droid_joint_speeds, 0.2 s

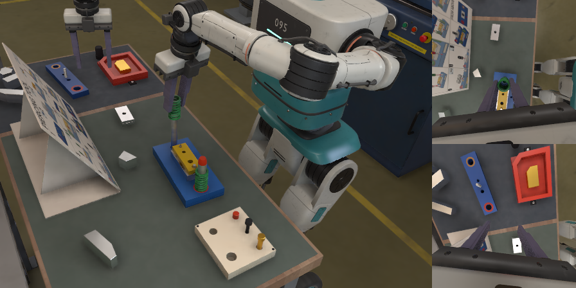R joints 116 54 -122 79 -73 83 129, 519 -400 978, 0 0 -100, -94 34 0, 78. L joints 107 16 -94 96 -74 77 1, 426 -39 1025, 4 -21 -98, -98 -20 0, 32. Torso joints 365. Base. Camera 830 757 1634, -43 -64 -64, -85 52 7

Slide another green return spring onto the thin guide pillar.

[0.00, 0.00, 0.00, 0.00, 0.00, 0.00, 0.00, 0.39, -0.03, -0.01, -0.05, 0.05, -0.08, -0.05, 0.05, 1.00, 0.000, 0.000, 0.000, 0.00]
